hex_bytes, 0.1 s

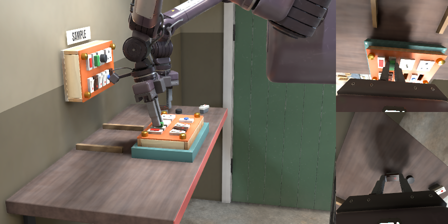R -30 402 1463, 0 100 0, 91 0 42, 39. L -39 352 1126, 23 97 -6, 26 0 97, 13. Base. Camera 432, -1 28 96, 100 3 0

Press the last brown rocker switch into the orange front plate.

800800800800800800FF5808801828800800800FF9800800800
